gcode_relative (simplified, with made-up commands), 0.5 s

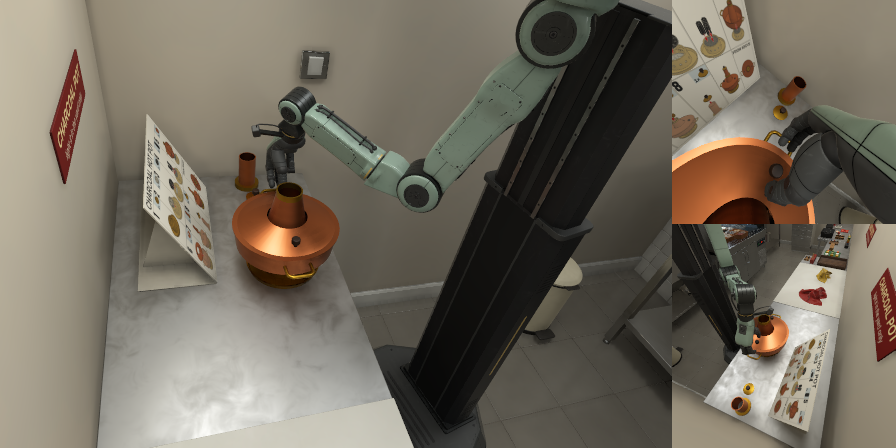R 368 -414 185, 5 32 -95, -18 -93 -33, 63, tips 20 15 149, 31 96 150, 8 97 150, -13 49 78. Camera 824 536 942, -44 -63 -63, -87 47 14

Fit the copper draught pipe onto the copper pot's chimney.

G91 G1 X-3.1 Y-76.6 Z20.1 A-11.0 B1.7 C14.4 S62.3
M100 (thumb) -1.1 0.4 0.0
M100 (ring) 0.0 0.0 1.1
